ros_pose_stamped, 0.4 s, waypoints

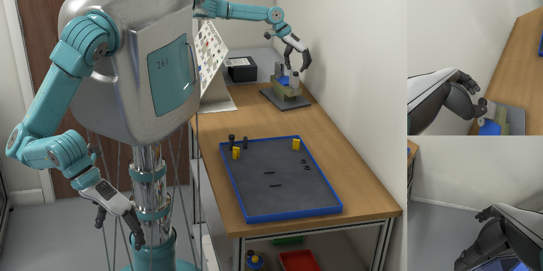R 287 -482 1093, 0 0 -100, 100 0 0, 96, tips 15 -12 123, 21 106 124, 4 106 125. L 234 690 1030, 0 1 -100, -98 -18 0, 36, tips 16 -22 124, 24 -72 125, 7 -74 124. Base. Camera 910 -1150 1888, -44 73 -52, 86 51 -1
right_pose: {position: {x: 0.2866, y: -0.4821, z: 1.0933}, orientation: {x: 0.707, y: 0.707, z: 0.000, w: 0.000}}
right_gripper: {position: 0.0960}
right_thumb: {thumb_x: 0.0150, thumb_y: -0.0120, thumb_z: 0.1231}
right_index: {index_x: 0.0212, index_y: 0.1056, index_z: 0.1243}
right_middle: {middle_x: 0.0040, middle_y: 0.1063, middle_z: 0.1253}
left_pose: {position: {x: 0.2339, y: 0.6905, z: 1.0296}, orientation: {x: -0.767, y: 0.641, z: 0.003, w: 0.003}}
left_gripper: {position: 0.0359}
left_thumb: {thumb_x: 0.0163, thumb_y: -0.0221, thumb_z: 0.1239}
left_index: {index_x: 0.0239, index_y: -0.0720, index_z: 0.1255}
left_middle: {middle_x: 0.0067, middle_y: -0.0740, middle_z: 0.1244}
base: {forward: 0.0000, left: 0.0000, turn_left: 0.000}

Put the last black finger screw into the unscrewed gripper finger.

right_pose: {position: {x: 0.2867, y: -0.4821, z: 1.0933}, orientation: {x: 0.707, y: 0.707, z: 0.000, w: 0.000}}
left_pose: {position: {x: 0.2586, y: 0.6033, z: 1.0287}, orientation: {x: -0.606, y: 0.796, z: 0.001, w: 0.003}}
left_gripper: {position: 0.0346}
left_thumb: {thumb_x: 0.0149, thumb_y: -0.0221, thumb_z: 0.1240}
left_index: {index_x: 0.0238, index_y: -0.0717, index_z: 0.1254}
left_middle: {middle_x: 0.0065, middle_y: -0.0718, middle_z: 0.1250}
base: {forward: 0.0000, left: 0.0001, turn_left: 0.000}
